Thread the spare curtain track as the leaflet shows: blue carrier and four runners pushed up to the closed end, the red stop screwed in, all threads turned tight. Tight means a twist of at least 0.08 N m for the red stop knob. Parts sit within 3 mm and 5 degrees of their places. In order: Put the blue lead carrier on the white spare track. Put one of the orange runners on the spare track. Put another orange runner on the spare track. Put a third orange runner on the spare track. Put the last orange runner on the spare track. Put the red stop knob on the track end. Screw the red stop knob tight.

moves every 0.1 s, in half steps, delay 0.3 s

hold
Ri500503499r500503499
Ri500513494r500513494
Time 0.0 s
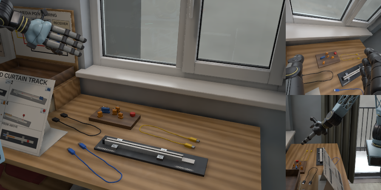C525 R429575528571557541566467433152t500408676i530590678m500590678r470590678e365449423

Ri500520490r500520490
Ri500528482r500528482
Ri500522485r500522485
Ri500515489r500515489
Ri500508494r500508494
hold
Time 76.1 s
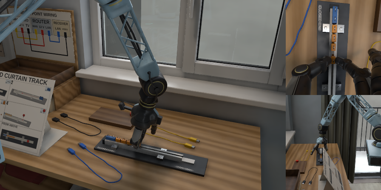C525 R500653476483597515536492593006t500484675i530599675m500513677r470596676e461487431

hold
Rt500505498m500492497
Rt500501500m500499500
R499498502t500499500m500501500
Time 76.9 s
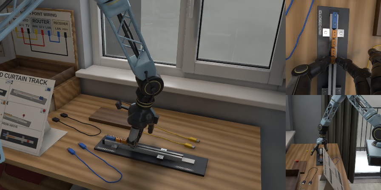C525 R499652477482597515536492593010t500482675i530599675m500515678r470596676e461486431

R498458520500496500500t500490500i500513492m500510500r500515492
R496458556498480496500t500488501i500519487m500513501r500517491
R494472592496460495500t500489500i500519487m500511500r500516490
R494486611494442491500i500515489r500515489
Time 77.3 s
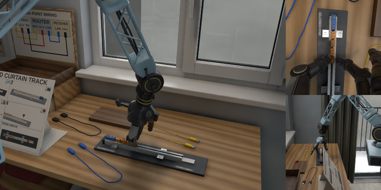C525 R498647479482597515535492593018t500478675i530601674m500519678r470599674e458484431

R491494611494430487500i500509493r500513490
R492498607497424486500i500505496m500502500r500510492
R491500604499422486500i500502498
R491500600500422484500r500501499
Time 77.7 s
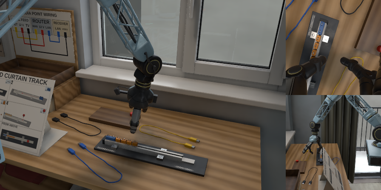C525 R497643500484599505496495600039t500468675i530623659m500530678r470619661e453487444

R490500602502424485500r500503497
R490504606504430486500i500503497
R492508603504440489500
R492510586504460493500
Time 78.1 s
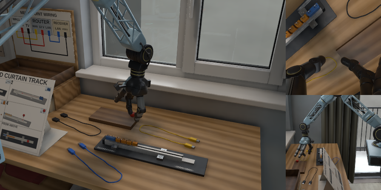C525 R495643522494600498441498581040t500467675i530622659m500531678r470622660e451493456

R494510564505482496500
R499508532
R499502509501500498500
hold
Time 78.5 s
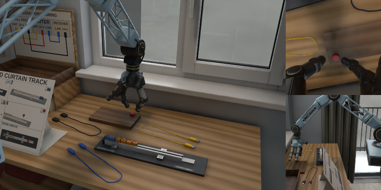C525 R494645540499600499419500558040t500467675i530622659m500531678r470622659e451500464

hold
hold
hold
R503528499t500502500i500502498m500497500r500503497
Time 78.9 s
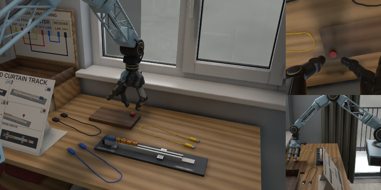C525 R494646542500600500419500558040t500467675i530622659m500531678r470622659e450501465

R504552500t500504500m500496500
R503552502
R500530500t500504500i500503497m500496500r500503497
R498510499t500504500m500496500
Rm500496500
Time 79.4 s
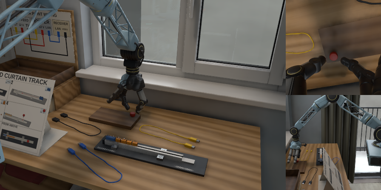C525 R495653542500600500419500558036t500469675i530622660m500528678r470622660e452506467

Rt500504500m500496500
Rm500496500
Rt500504500m500496500
Rm500496500
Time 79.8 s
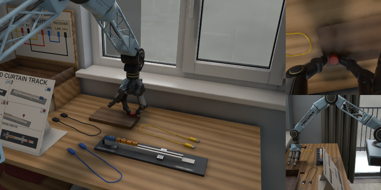C525 R494655542500600500419500558028t500473675i530621660m500524678r470621660e453507468

Rt500500501m500498499
Rt500503499i500502498m500493497r500502498
R500496500t500507497i500498502m500487495r500498502
R502468497t500509496i500494505m500486495r500494505
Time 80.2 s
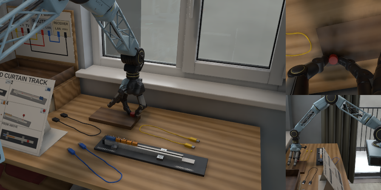C525 R494655542500600500419500558023t500476676i530621660m500522678r470621660e453506468

R506438490500502500500t500509497i500492506r500492506
R524440456500514500500i500492506r500492506e491452464
R543464421500528500500i500493505r500493505e501458456
R557486401499542502500i500494504r500494504e509468454
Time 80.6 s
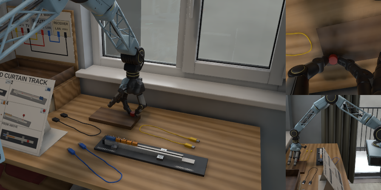C525 R495651541500600500419500558020t500477675i530618663m500520677r470617663e451502465

R558494395499552502500
R556500399499560502500i500496503r500496502
R557500397500566500500i500496502r500496502
R557500397500568500500r500496502
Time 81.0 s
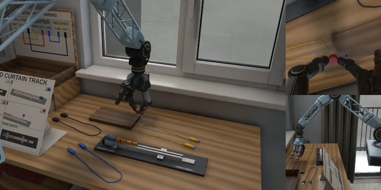C525 R504644524500600500435500576020t500477675i530609670m500520677r470609670e452495456

R557500397499568502500i500499500r500495503
R557500397499566502500i500497501r500495503
R557500397498562499500i500495502r500495502
R556498399498556499500
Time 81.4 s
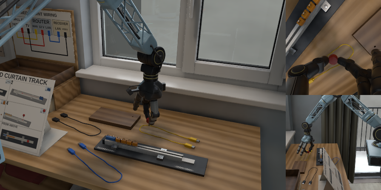C525 R515644505500600500472500596020t500477675i530604672m500520677r470604672e454492450

R555500400500548500500i500494503
R554504402500532500500i500495502r500496501
R550506409500518500500
R539510432
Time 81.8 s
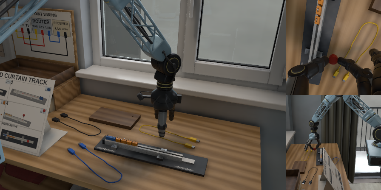C525 R529644481500600500523500597020t500477675i530599674m500520677r470598675e459491441

R527514455
R512510479
R503502495498500499500
hold
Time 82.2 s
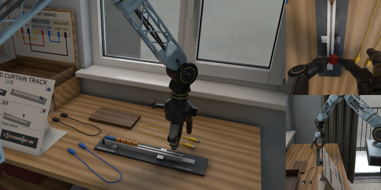C525 R538645464499600500535500594020t500477675i530595676m500520677r470594676e464492434

hold
hold
R500502500
R502504501
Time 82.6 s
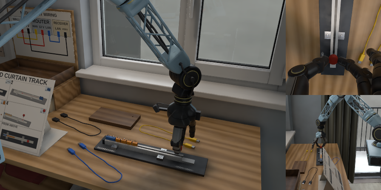C525 R539646462500600500535500594020t500477675i530595676m500520677r470594676e465493434

R502508501
R500510500
R498512499
R500512500
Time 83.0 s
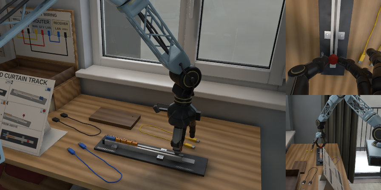C525 R540647462500600500535500594020t500477675i530595676m500520677r470594676e465493434

R500512500
R500510500
R498508499
hold
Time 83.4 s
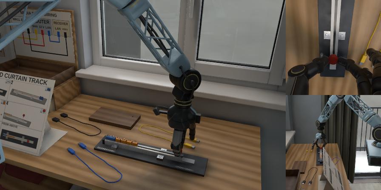C525 R540650462500600500535500594020t500477675i530595676m500520677r470594676e466495435

R500502500
hold
hold
R500500500500544500500
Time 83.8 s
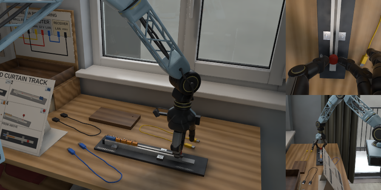C525 R539651462500600500535500594020t500477675i530595676m500521677r470594676e467496435

R500500500502588501500t500506498m500488496
R500500500500606500500
R500500500500606500500e476508556
R500500500500604500500
R500502500500602500500m500489496
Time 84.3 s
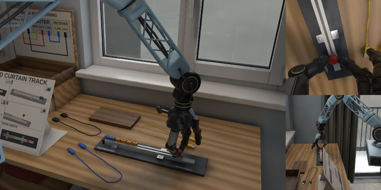C525 R539651462500600500577500564020t500477675i530595676m500520677r470594676e464496441

R500500500500600500500
R502500501500600500500
R502502501500600500500
R502502501500600500500
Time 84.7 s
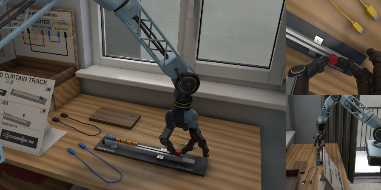C525 R539651462499600500600501493020t500477675i530595676m500520677r470594676e459498452

R501500503500598500500
R501500503500598500500
R502502501500596500500e477528549
R502502501500596500500
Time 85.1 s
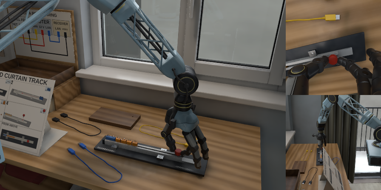C525 R539651462499600500574501433020t500476675i530595676m500520677r470594676e456501459

R502502501497594501500
R503502502499594502500
R503502502500592500500
R502502501500590500500
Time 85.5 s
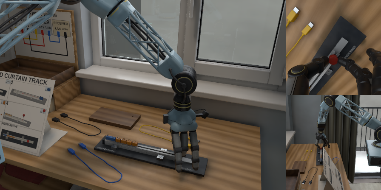C525 R539651462500600500502500400020t500477675i530595676m500520677r470594676e450508471

R503502499500588500500e480538544
R503502499500588500500
R503502499498588499500
R501502498499588502500e484540535
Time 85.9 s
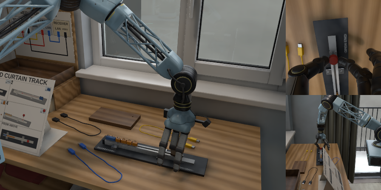C525 R539651462500600501446500416021t500477675i530595676m500521677r470594676e448512476

R501502498499586502500e483546536
R501502498500584500500
R501500498500558500500
R501498498500524500500
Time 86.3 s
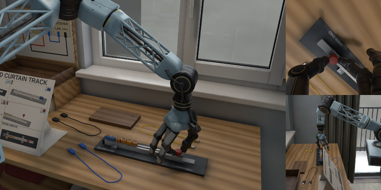C525 R539651462500600500403500475021t500478675i530595676m500521677r470594676e443522486

hold
hold
R501498498500496500500t500504499m500490497
R501500498500494500500t500502500m500496499
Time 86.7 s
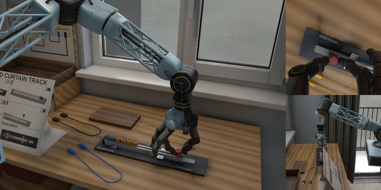C525 R539651462500600500400500502021t500477675i530595676m500521678r470594676e442524488

R501500498500492500500t500499500m500501500
R501500498500486500500
R501500498500458500500t500499500e503494495
R501500498500428500500t500499500m500500499
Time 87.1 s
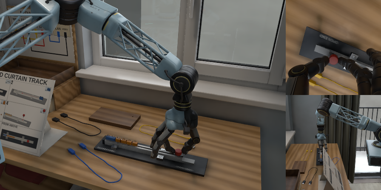C525 R539651462500600500400500499022t500477675i530595676m500522678r470594676e442524488

R500500500498414499500t500497500i500502499m500502500r500502499
R500500500500412500500m500503500
R498500499500412500500e529444445
R499498497500410500500t500498500i500508496r500508497e535430426
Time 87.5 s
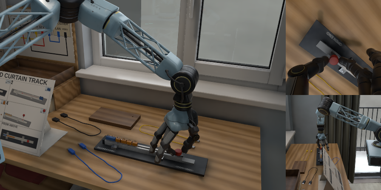C525 R540651462500600500411500454025t500476675i530595676m500524678r470594676e444521485

R501494498501408498500t500498500i500517490r500514492
R499498502501408498500i500520488r500521488
R498500503500408500500t500498500i500518488r500519488
R501498498500408500500t500498501i500513491r500515489
